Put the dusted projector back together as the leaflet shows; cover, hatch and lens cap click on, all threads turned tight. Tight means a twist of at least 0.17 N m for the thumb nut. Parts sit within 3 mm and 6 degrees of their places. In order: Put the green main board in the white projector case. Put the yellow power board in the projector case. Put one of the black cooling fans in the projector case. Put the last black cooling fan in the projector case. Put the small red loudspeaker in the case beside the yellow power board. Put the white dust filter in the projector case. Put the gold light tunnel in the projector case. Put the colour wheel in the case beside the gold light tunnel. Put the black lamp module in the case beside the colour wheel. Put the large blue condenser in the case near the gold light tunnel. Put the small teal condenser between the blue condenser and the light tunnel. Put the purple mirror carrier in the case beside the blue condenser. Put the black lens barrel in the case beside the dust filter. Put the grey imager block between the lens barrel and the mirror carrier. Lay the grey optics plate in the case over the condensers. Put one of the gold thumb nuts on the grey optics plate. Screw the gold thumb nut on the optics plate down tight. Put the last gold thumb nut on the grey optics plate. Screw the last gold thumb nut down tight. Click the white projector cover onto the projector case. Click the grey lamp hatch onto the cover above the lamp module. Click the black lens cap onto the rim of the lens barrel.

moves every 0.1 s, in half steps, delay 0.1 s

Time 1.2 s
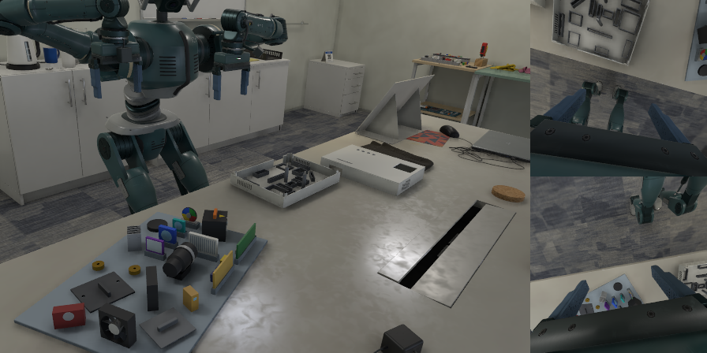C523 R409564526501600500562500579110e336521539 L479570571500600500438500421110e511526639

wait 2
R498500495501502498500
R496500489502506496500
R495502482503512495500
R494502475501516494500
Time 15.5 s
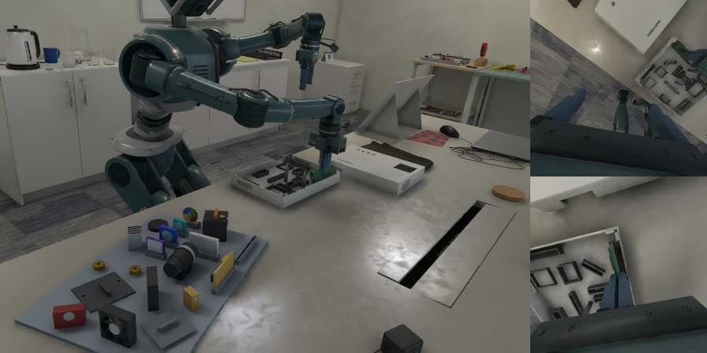C523 R558626566501600499575499434003e497566522 L543571633500600500471500404110e518535701

R500510500
hold
hold
hold
R500500500500500500510
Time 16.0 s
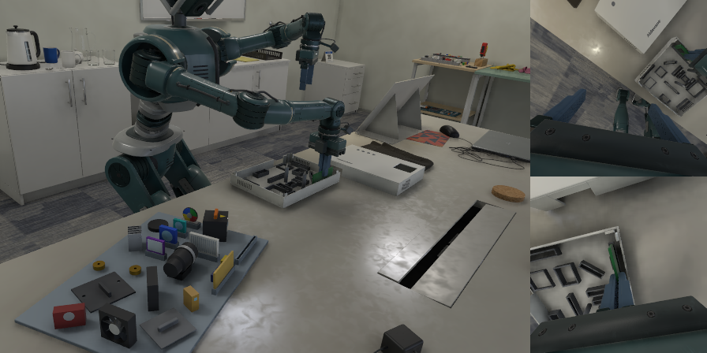C523 R558628566501600500575499434003e497567522 L543571633500600500471500404110e518535701

R500500500500500500509
hold
hold
R500486500
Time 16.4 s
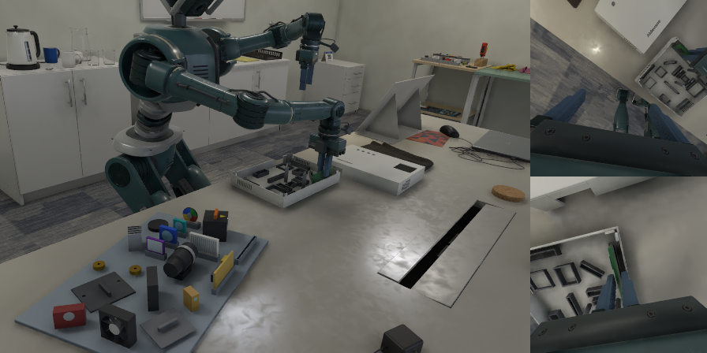C523 R558628566501600500575499434012e497567522 L543571633500600500471500404110e518535701

R500454500
R492438483500498500500
R472458438500494500500
R452486396500490500506
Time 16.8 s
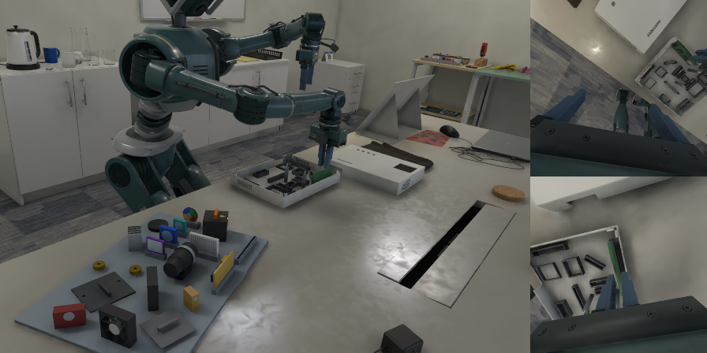C523 R557619564501600499576499435012e497563520 L543571633500600500471500404110e518535701

R443498376502488501500
R443500376501488503500
R443500381499488502500
R443498381499486502500
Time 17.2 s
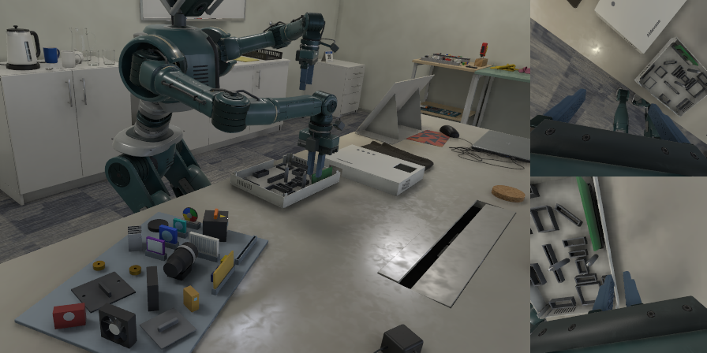C523 R546618539501600500581500441018e485562498 L543571633500600500471500404110e518535701

R442498378500486500500
R444498379500488500500
R443498381499488502500
R446498380499488502500
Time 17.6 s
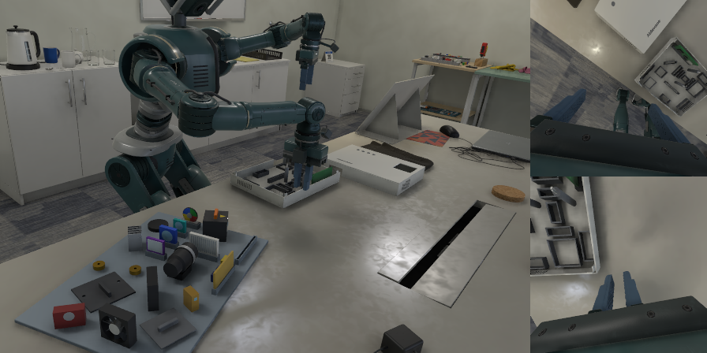C523 R534618513501600500586499449018e467561482 L543571633500600500471500404110e518535702

R446498380500488500500
R444498379500488500500
R443498381500488500500
R444500379499488502500
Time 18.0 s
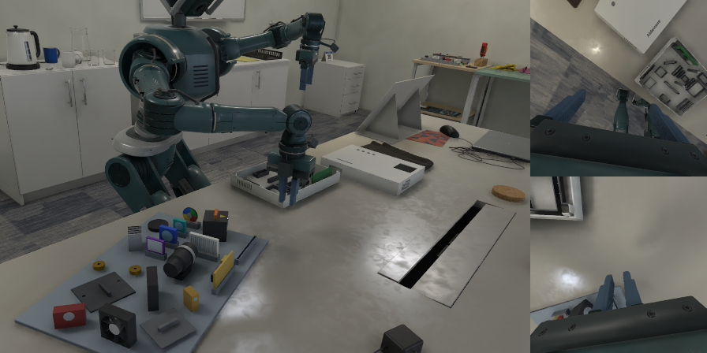C523 R522617488500600500590500457018e450559473 L543571633500600500471500404110e518535702

R446498380499488502500
R449498388500488500500
R456498404500490500500
R468500432500492500500
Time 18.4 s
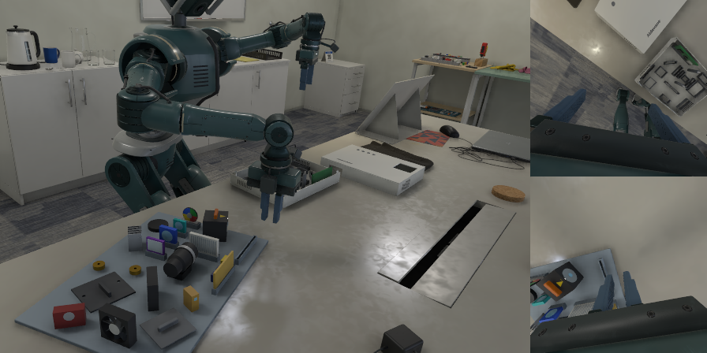C523 R511617464500600500594500465018e437557470 L543571633500600500471500404110e518535702

R485500466
R496500489
hold
hold
B499499500
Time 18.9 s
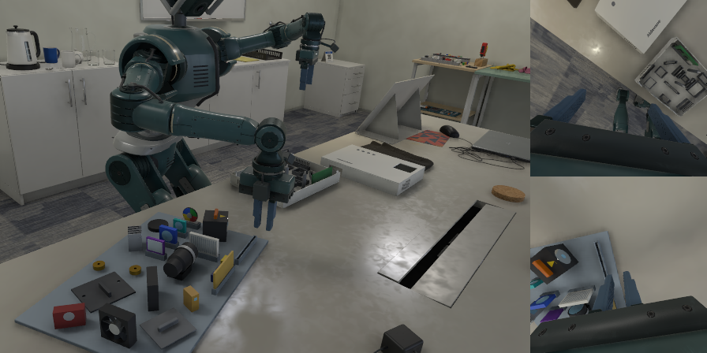C523 R509617457500600501594500467018e434557469 L543571633500600500471500404110e518535702

B498494500
B495487499
B492479499
B490473498
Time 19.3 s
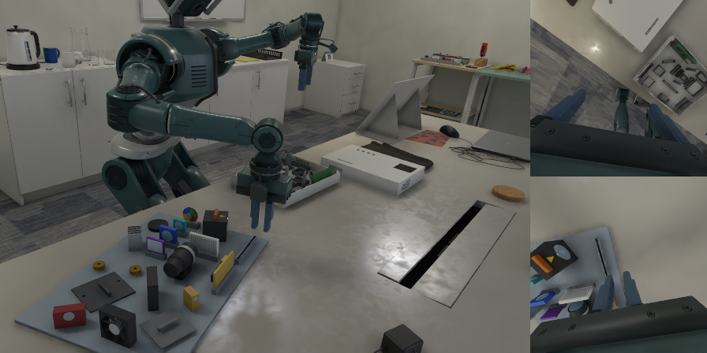C523 R506617454500600500594500467018e433557467 L541571630500600500471500404110e517535699

B489469498
B488467498
B487466499
B488468499
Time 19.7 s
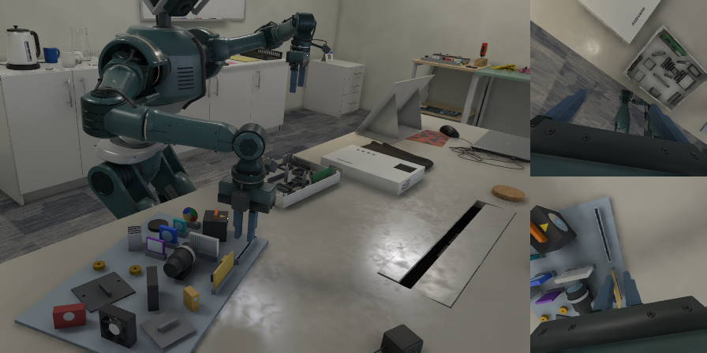C523 R497617443500600500594500466018e424557457 L533571618500600500470500405110e510535688

B489472498
B491478498
B494484499
B497492500
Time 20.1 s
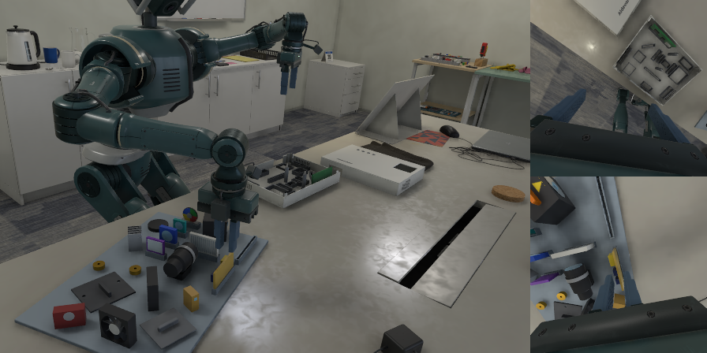C523 R489617433500600501594500466018e415557447 L525570608500600500470500405110e502535678

hold
hold
hold
hold
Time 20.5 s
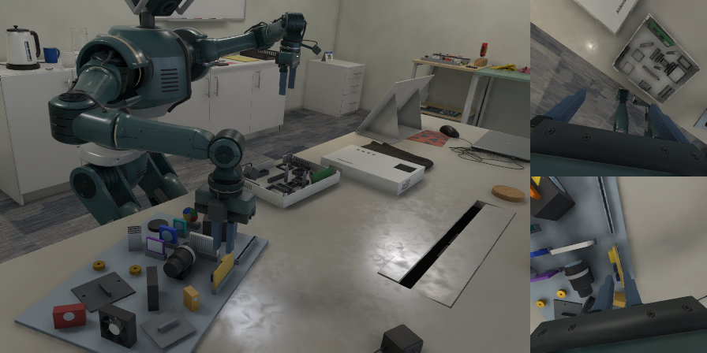C523 R488617432500600500594500466018e414557445 L525571607500600500470500405110e501535676

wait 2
R502500501
R503500504
hold
R502500501
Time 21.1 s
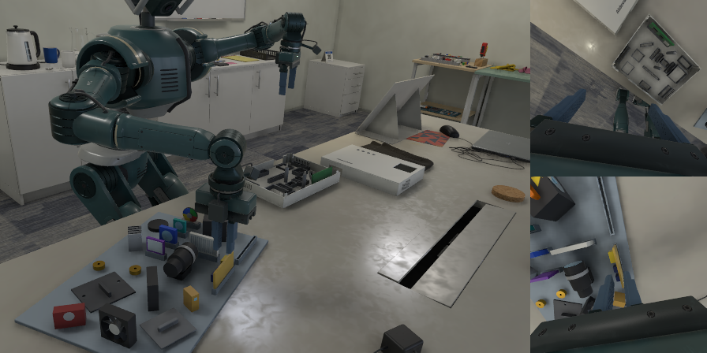C523 R488617432500600500594500466018e414557445 L525571607500600500470500405110e501535676

hold
hold
R499526502
R499552502
R499558502
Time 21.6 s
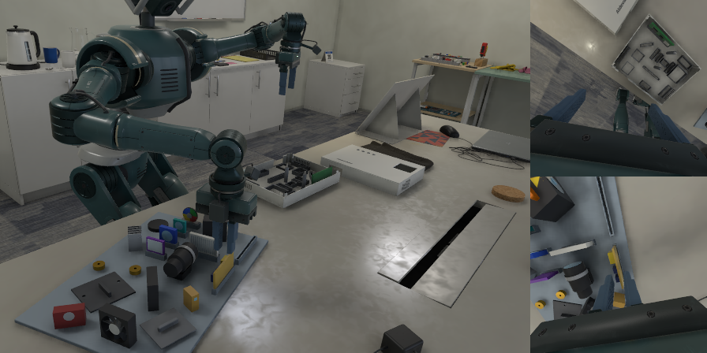C523 R489618432500600500594500466018e415557445 L525571607500600500470500405110e501535676

R500544500
R500522500498500499500
R500508500
hold
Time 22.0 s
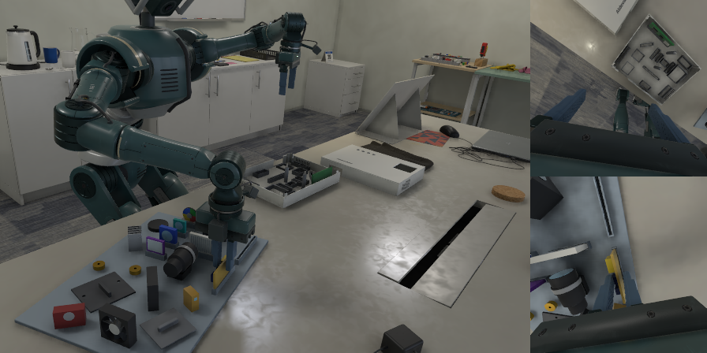C523 R489628433500600500594500466018e415560445 L525571607500600500470500405110e501535676

R500500500500500500492
hold
R500502500500500500494
R500502500500500500496
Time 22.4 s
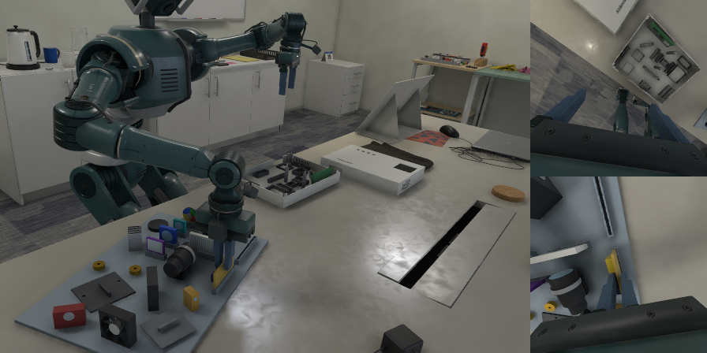C523 R489628433500600500594500466010e415560445 L525571607500600500470500405110e501535676

hold
R497502501502500501497
hold
hold
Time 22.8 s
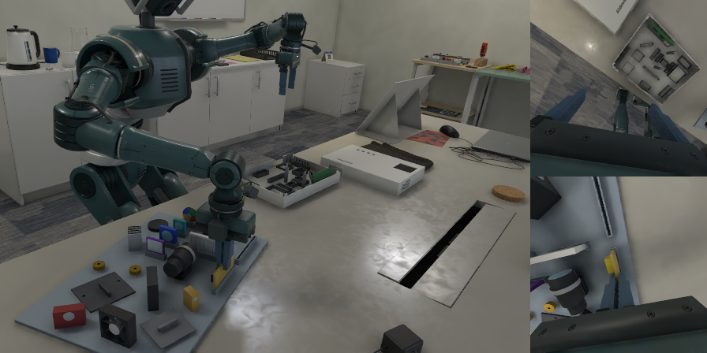C523 R489628433500600500594500466003e415560445 L525571607500600500470500405110e501535676

hold
hold
R497486501 L533536509500492500491
R497468501 L567574518500482500500
R499430502 L584594524500478500491
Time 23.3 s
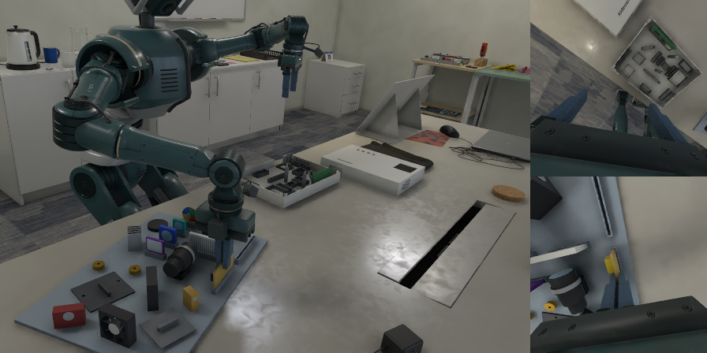C523 R489626433500600500594500466003e415560445 L529575608500600500474500404101e501536676

R501404507 L586592525500478500500
R511416543500502500500 L586592525500478500491
R522452585500506500500 L586594525501478498500e515530483
R529484613499508502500 L585592522501478498491e515526478
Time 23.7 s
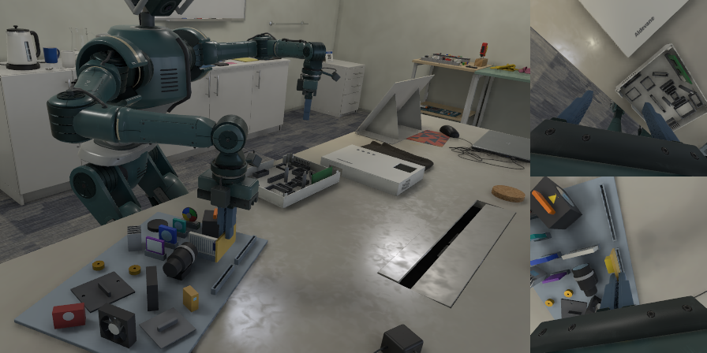C523 R490610439500600500594500465003e414556445 L546595613499600500489500401087e503544675

R531496623500510500500 L583590521499480497500e521528470
R531502627502510501500 L573578519499482497491
R533498628502510501500 L557560516501486498500
R531500627502510501500e567504518 L531534510501492498491
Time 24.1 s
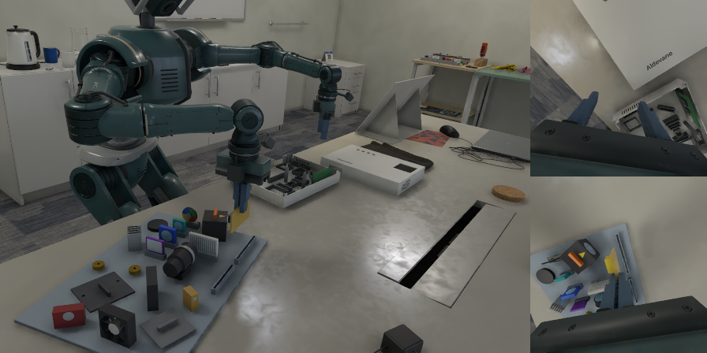C523 R496609464500600500591500458003e421557446 L562612618500600500503500400069e507550670

R532502625500510500500
R532500625500510500500 L503498499498500499491
R531500627500510500500 L501498498
R532500625502512501500 L501500498500500500491
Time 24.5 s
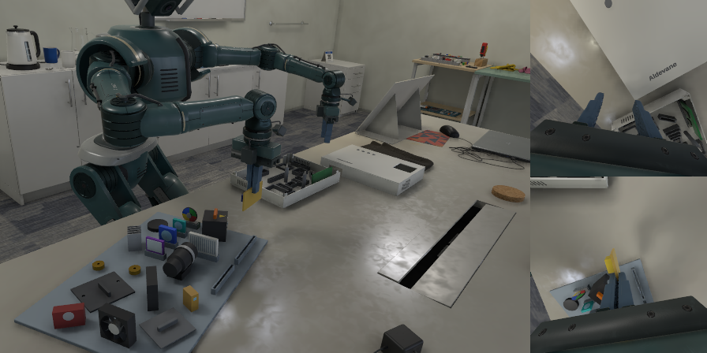C523 R502609491499600500588500452003e436558451 L565615618500600500505500400052e508552667

R533500628503512499500
R532500625501510498500 L500500500500500500491
R532500625500510500500
R532500625500510500500 L500500500500500500491
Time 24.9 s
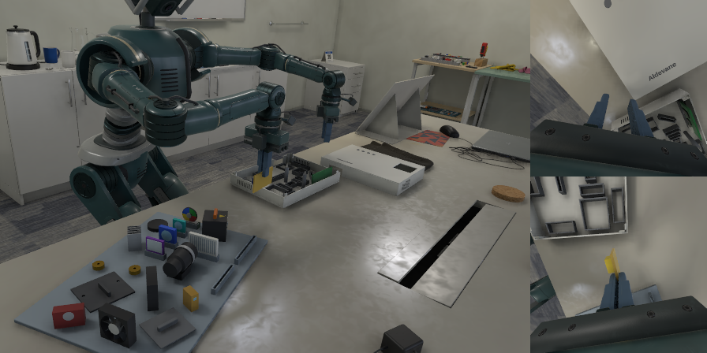C523 R509609517500600500584500445003e454561462 L565615618500600500505500400034e508552667

R532500625500510500500
R531500627501510498500 L499500502500500500497
R533500628503510499500
R534500626502510501500
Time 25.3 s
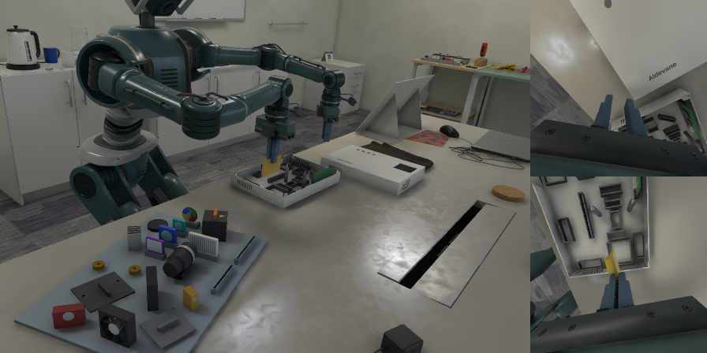C523 R515609544500600500579500439003e470562480 L565615618500600500505500400023e508552667

R532500621500510500500
R526498605501508498500
R521498583501506498500
R512500545
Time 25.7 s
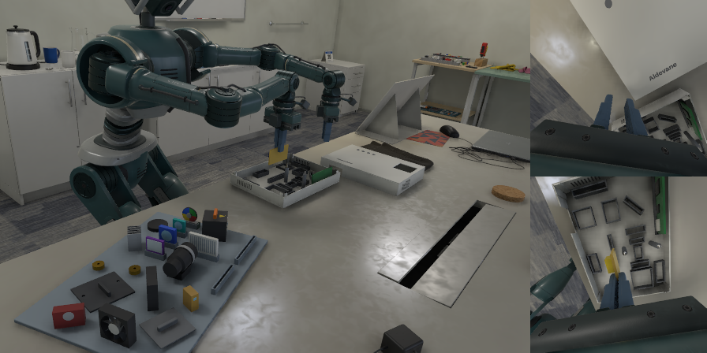C523 R521609568500600500575501434003e480561502 L565615619500600500505500400023e508552667

hold
R501500498
hold
R500504500 L500500500
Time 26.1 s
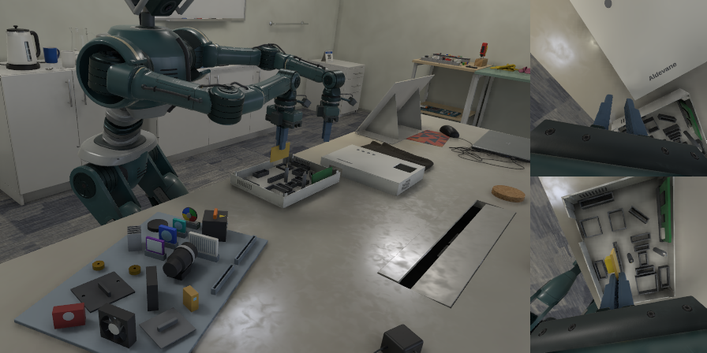C523 R522609571500600500575500434003e481561508 L565615618500600500505500400023e508552667

R500526500
R502550501
R502562501500502500500
R499560502
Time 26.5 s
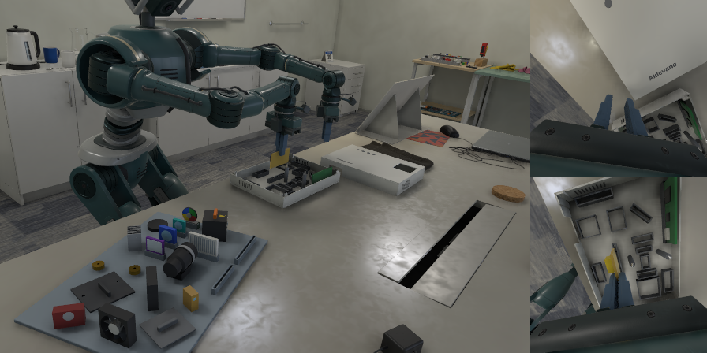C523 R522616572500600500575500434003e480563508 L565615618500600500505500400023e508552667

R499538502
hold
hold
hold
R501500498499500497500
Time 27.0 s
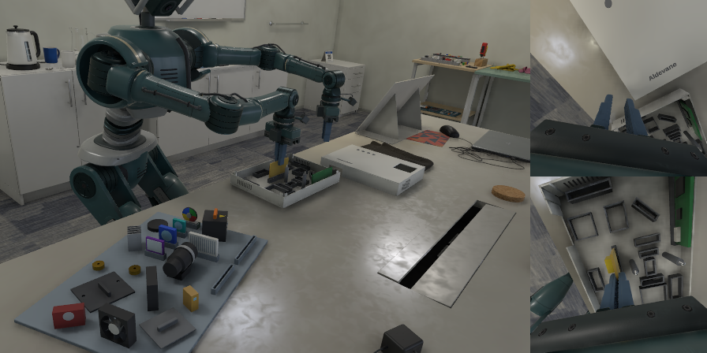C523 R522623572500600500574500433003e480567509 L565615618500600500505500400023e508552667

R501504498
R500506500498498499500
R500510500
R499510502
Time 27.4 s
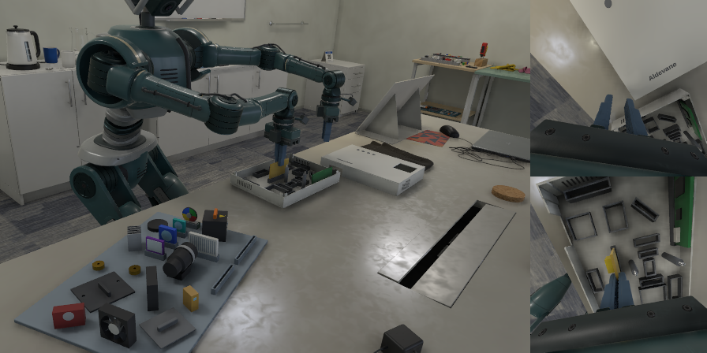C523 R522624572501600500575499434003e480567509 L565615618500600500505500400023e508552667

R500512500
R500512500
R500512500
R500510500
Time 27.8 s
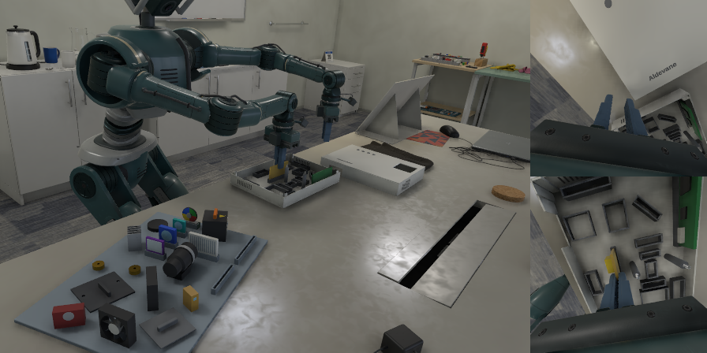C523 R522626572501600499575499434003e479568509 L565615618500600500505500400023e508552667

R500508500
hold
R500502500
hold
R500502500500500500510
R500502500500500500509
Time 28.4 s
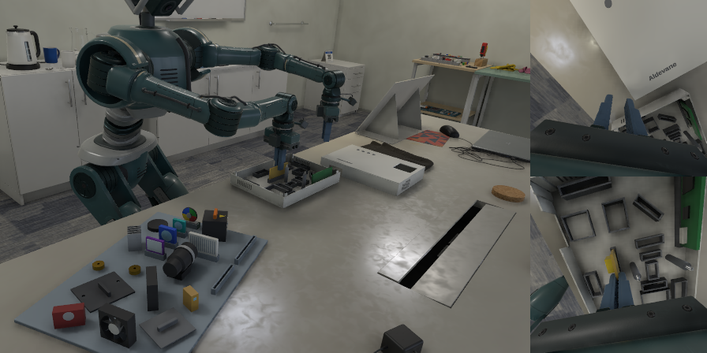C523 R522627572501600500575499434003e479569509 L565615618500600500505500400023e508552667

hold
hold
R500500500
R500468500
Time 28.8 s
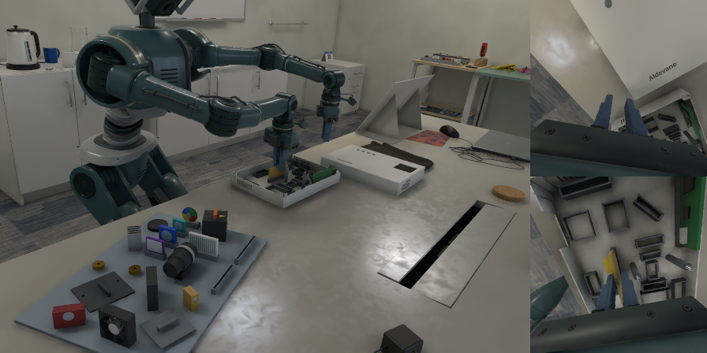C523 R522627572501600500575499434012e479569509 L565615618500600500505500400023e508552667

R502428496500502500500 L499500497
R513432458500514500500 L482498463
R525468408500530500522 L461500418
R531496373500540500500 L450500390e520498457
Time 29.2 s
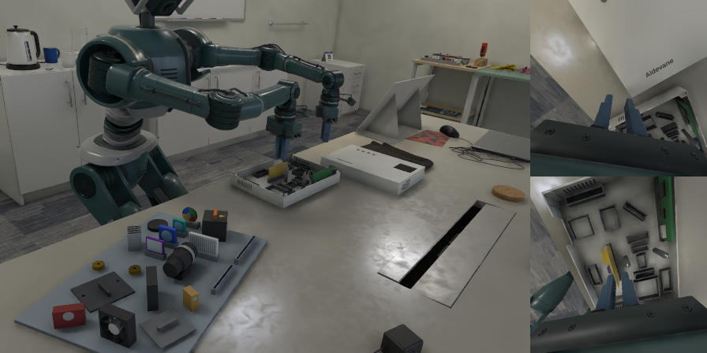C523 R524616566501600499570499429013e480564507 L562615614500600500505500400023e508552667

R528502370500542500500 L449500388e523494447
R521500371500544500500 L446500389
R514500367500544500500 L446500389
R505500367500542500500 L446500389
